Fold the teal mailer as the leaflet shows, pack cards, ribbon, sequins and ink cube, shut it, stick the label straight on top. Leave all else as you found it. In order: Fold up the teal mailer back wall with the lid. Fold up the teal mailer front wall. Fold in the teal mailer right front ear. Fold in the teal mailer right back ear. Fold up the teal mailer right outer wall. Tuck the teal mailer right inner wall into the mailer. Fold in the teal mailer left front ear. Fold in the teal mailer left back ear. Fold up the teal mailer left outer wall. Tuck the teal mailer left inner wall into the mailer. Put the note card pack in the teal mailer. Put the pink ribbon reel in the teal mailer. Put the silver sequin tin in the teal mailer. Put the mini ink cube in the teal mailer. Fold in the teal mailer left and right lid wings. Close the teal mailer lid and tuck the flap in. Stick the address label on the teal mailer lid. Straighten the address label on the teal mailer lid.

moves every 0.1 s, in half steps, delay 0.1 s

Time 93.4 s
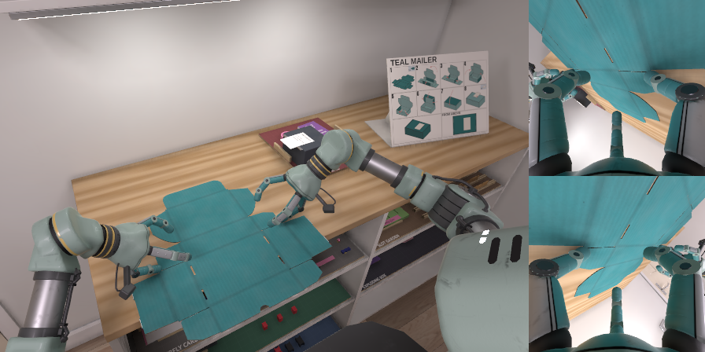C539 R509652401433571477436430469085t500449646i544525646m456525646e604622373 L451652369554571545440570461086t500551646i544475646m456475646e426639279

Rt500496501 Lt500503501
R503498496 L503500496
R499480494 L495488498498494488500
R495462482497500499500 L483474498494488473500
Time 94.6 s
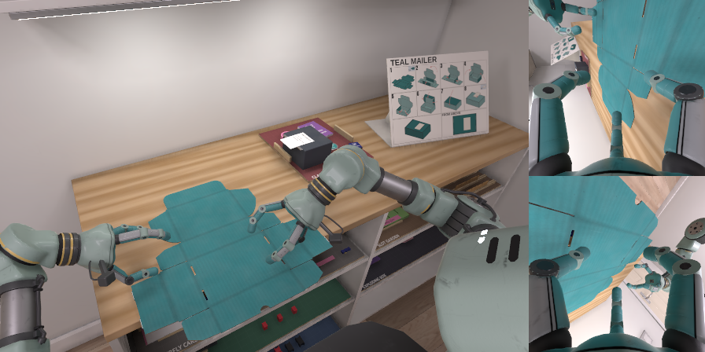C539 R506646366435569468439427467085t500449647i544525646m456525646e610627370 L444646367578545544501569428085t500551647i544475646m456475646e426639279

R495520390 L482502485456486447500
R499540434 L489500488466490460500
R501548469497498499500 L493498492479494475500
R503546489
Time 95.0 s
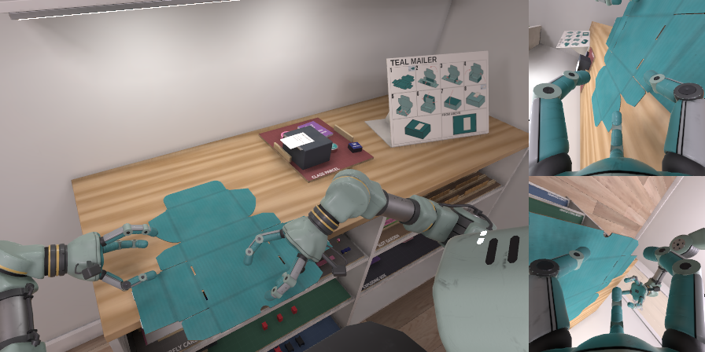C539 R505650349435567465442426467085t500449647i544525646m456525646e610633368 L441647365586531541524546415085t500551647i544475646m456475646e427639281

R499540498
R499538503
R497534504
R497530506 L504498500
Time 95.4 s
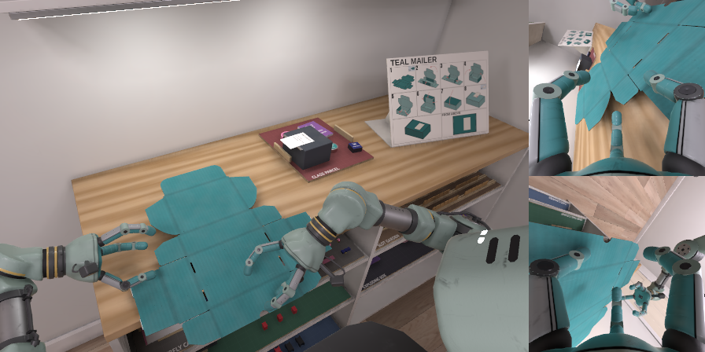C539 R505656349435567464441426467085t500450646i544525646m456525646e611636366 L441646365587529541527543414085t500551647i544475646m456475646e427639281

R497522504 L520498507e515508514
L539500517
L564500528
Rt500499500 L578502536
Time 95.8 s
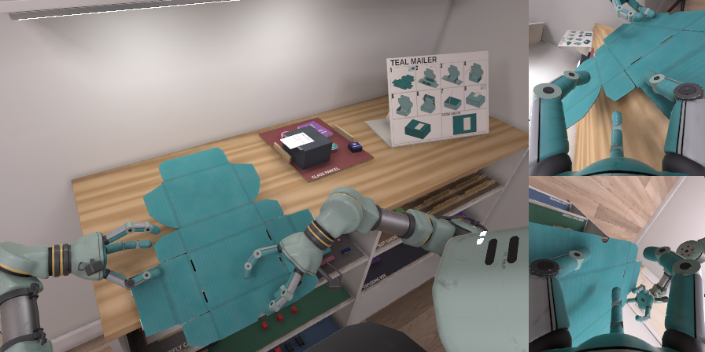C539 R505660350435567464441426467085t500450646i544525646m456525646e611638365 L444647366587529541527543414085t500551647i544475646m456475646e428640282

L587500540
L588500542
L578500536
L564500528
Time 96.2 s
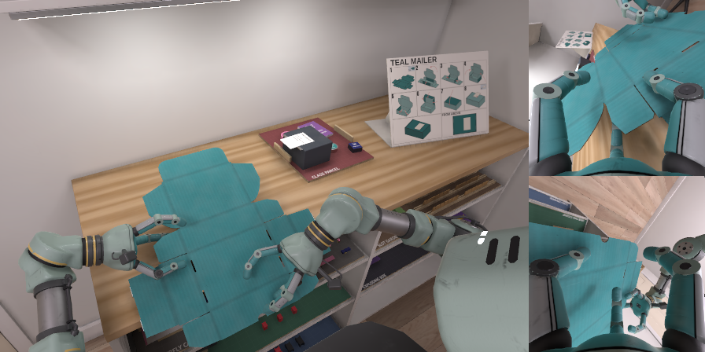C539 R505660350435567464441426467085t500450646i544525646m456525646e611638365 L457647373586529541526543414085t500551647i544475646m456475646e435644286

L539498517
L520498507
hold
L503498498
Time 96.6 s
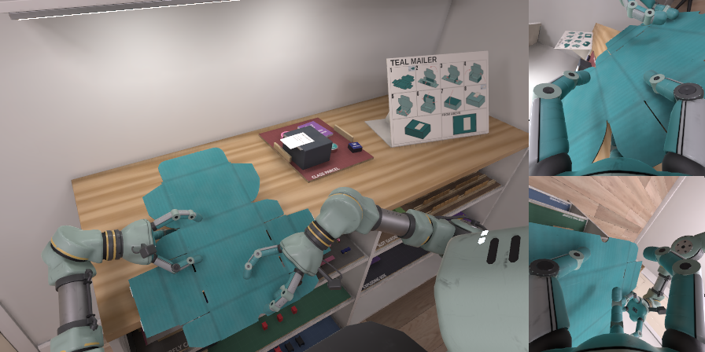C539 R505660350435567464441426467085t500450646i544525646m456525646e611638365 L463647376586529541527543414085t500551647i544475646m456475646e440646289

hold
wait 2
Rt500499501
R498498501
hold
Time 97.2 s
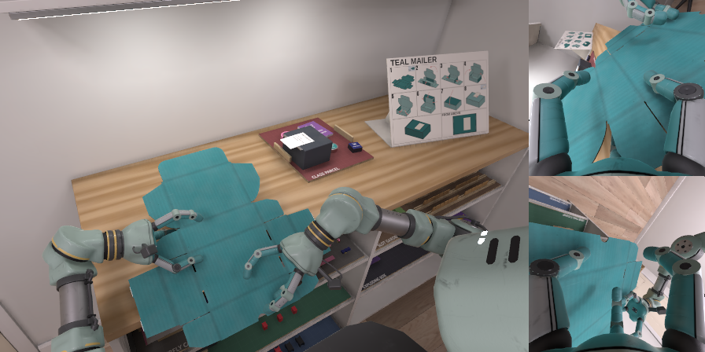C539 R505660350435567464441426467085t500449647i544525646m456525646e611638365 L463647376586529541527543414085t500551647i544475646m456475646e440647289

hold
hold
hold
R501494497t500500499 L501500497
R503490496 L501506497
